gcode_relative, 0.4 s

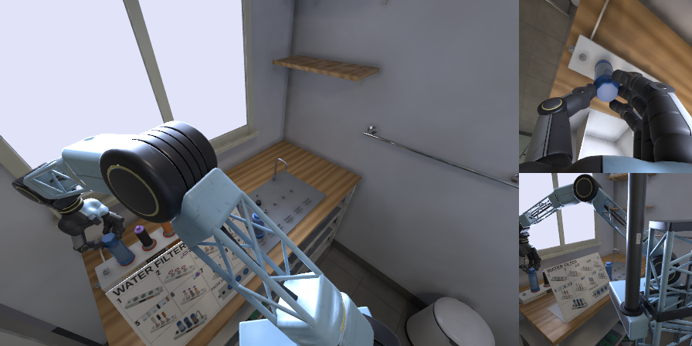R 462 692 1018, 6 -3 -100, 90 -43 7, 34, tips 0 -27 175, 30 19 176, 0 31 179, -30 19 176. Base. Camera 24 195 1636, 76 -8 -64, -10 -99 0

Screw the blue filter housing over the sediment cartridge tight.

G91 G1 X1.9 Y0.9 Z-0.1 A-0.1 B0.0 C-39.7 S19.4
